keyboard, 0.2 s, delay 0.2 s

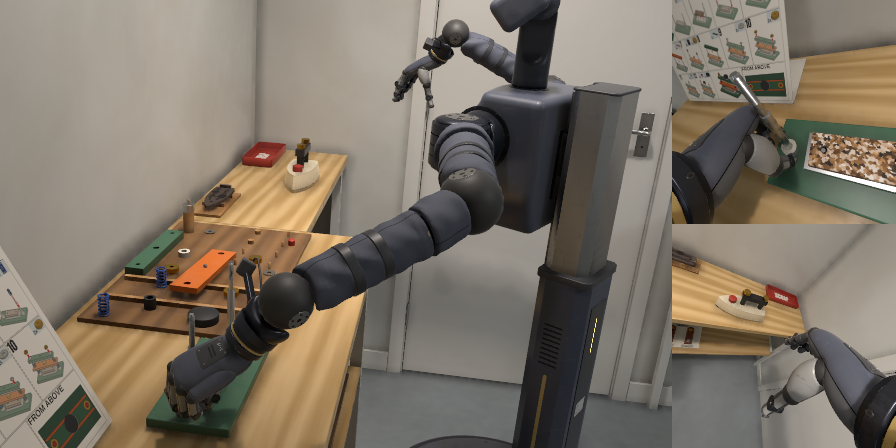R 239 342 2043, 0 100 0, -77 0 63, 96, tips 15 -12 123, 21 106 124, 4 106 125, -13 107 122, -28 104 102. L -168 587 864, -14 95 28, 90 0 44, 12, tips 16 -26 125, 16 -62 126, 7 -44 68, -10 -42 60, -21 -40 54. Base. Camera 621, 2 33 94, 100 -6 0

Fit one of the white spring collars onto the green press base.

L> r11 z12 thumb 0 6 0 index 0 -9 0 middle 0 0 2 ring 0 0 2 little 0 0 2
